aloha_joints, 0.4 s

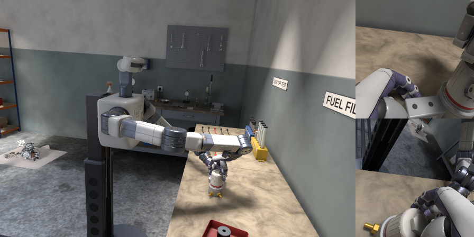R joints 90 23 -98 51 130 -98 -113, 592 -158 983, 0 1 -100, -77 63 1, 63, tips 15 8 125, 23 85 126, 7 86 126, -10 40 66, -21 39 59. L joints 42 21 -59 92 33 -41 78, 595 -81 901, 0 -77 -64, -100 0 0, 28, tips 14 -25 124, 23 -67 125, 5 -68 126, -10 -43 56, -22 -41 51. Torso joints 713. Base. Camera 515 -1205 1531, -13 96 -26, 99 15 7
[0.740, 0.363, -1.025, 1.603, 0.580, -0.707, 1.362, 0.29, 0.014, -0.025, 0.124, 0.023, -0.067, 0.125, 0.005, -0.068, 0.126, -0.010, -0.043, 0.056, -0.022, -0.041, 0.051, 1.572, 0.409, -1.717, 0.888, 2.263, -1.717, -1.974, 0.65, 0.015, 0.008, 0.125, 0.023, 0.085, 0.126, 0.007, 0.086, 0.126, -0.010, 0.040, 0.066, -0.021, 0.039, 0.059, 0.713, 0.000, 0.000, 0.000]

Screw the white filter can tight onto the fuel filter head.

[0.740, 0.363, -1.025, 1.602, 0.579, -0.709, 1.363, 0.13, 0.018, -0.057, 0.112, 0.021, -0.049, 0.119, 0.005, -0.052, 0.120, -0.011, -0.042, 0.056, -0.022, -0.041, 0.051, 1.609, 0.180, -1.848, 0.711, 2.044, -2.026, -2.729, 0.56, 0.015, 0.012, 0.125, 0.023, 0.081, 0.126, 0.007, 0.081, 0.126, -0.010, 0.040, 0.066, -0.021, 0.039, 0.059, 0.713, 0.000, 0.000, 0.000]
